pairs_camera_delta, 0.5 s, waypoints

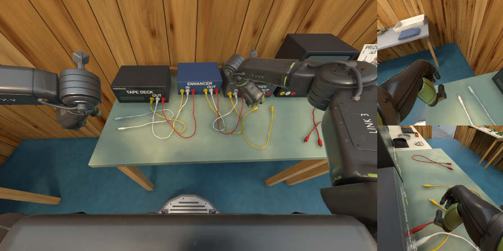R 305 -124 642, 24 25 94, 72 60 -34, 7, tips 17 31 106, 18 63 108, 7 43 74, -10 40 66, -21 39 60. L -338 -30 451, -7 22 97, 98 -15 11, 7, tips 17 -31 106, 18 -63 108, 6 -44 74, -10 -40 66, -22 -39 60. Base. Head 0 54. Camera 1327, 0 -59 -81

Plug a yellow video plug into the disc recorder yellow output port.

R: position x=+6 y=+23 z=+8 rotation rx=-4.0 ry=+9.4 rz=+10.5 grip=+1 thumb thumb_x=+0 thumb_y=+0 thumb_z=+0 index index_x=+0 index_y=+0 index_z=+0 middle middle_x=+0 middle_y=+0 middle_z=+0 ring ring_x=+0 ring_y=+0 ring_z=+0 little little_x=+0 little_y=+0 little_z=-1 | L: position x=+0 y=+0 z=+0 rotation rx=+0.1 ry=+0.1 rz=+0.0 grip=+1 thumb thumb_x=+0 thumb_y=-1 thumb_z=+0 index index_x=+0 index_y=+0 index_z=-1 middle middle_x=+0 middle_y=+0 middle_z=-1 ring ring_x=+0 ring_y=+0 ring_z=+0 little little_x=+0 little_y=+0 little_z=+0 | base forward=+0 left=+0 turn_left=+0.0 | head pan=-0.1 tilt=+0.0
